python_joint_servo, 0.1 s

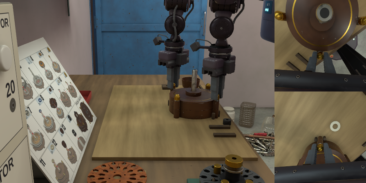R joints 100 23 -112 105 -70 4 38, 430 -65 926, 0 0 -100, -73 -68 0, 17. L joints 115 16 -124 129 -55 3 -30, 307 60 926, 0 0 -100, -74 -68 0, 17. Torso joints 761. Base. Camera 552 954 1214, 0 -96 -29, -100 0 0
right.servo_j([1.752, 0.399, -1.957, 1.831, -1.223, 0.078, 0.665])
right.gripper.move(0.017)
left.servo_j([2.005, 0.274, -2.171, 2.255, -0.954, 0.051, -0.529])
left.gripper.move(0.017)
torso.move(0.761)
base.move(0.000, 0.000, 0.000)

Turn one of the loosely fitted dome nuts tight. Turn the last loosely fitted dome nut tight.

right.servo_j([1.745, 0.397, -1.953, 1.826, -1.227, 0.074, 1.109])
right.gripper.move(0.010)
left.servo_j([2.043, 0.246, -2.213, 2.257, -0.896, 0.055, -0.953])
left.gripper.move(0.009)
torso.move(0.763)
